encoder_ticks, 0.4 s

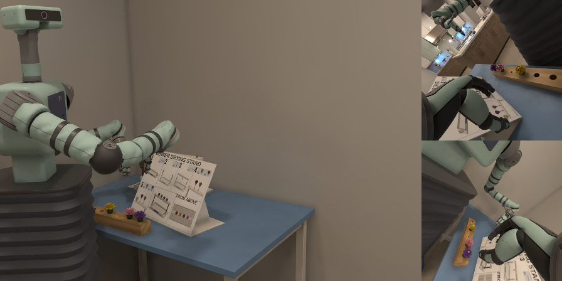R joints 58 30 -57 90 137 -86 -40, 350 26 305, -18 20 -96, -52 81 26, 15, tips 13 20 104, 13 59 105, 6 36 62. L joints -24 30 30 114 115 -116 -34, 207 413 186, 0 -1 -100, -48 87 -1, 58, tips 12 -4 104, 20 -74 105, 5 -75 105. Torso joints 432. Base. Camera 551 -1570 746, 3 98 -21, 100 -3 -2
2704,2393,1398,3069,3603,1072,1596,15,13,20,104,13,59,105,6,36,62,1775,2392,2394,3346,3354,727,1659,58,12,-4,104,20,-74,105,5,-75,105,432,0,0,2048

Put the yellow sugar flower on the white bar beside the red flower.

2703,2393,1398,3069,3603,1072,1595,15,13,20,105,13,59,105,6,37,62,1755,2319,2262,3415,3296,680,1581,58,12,-3,104,20,-74,105,5,-75,105,432,0,0,2048
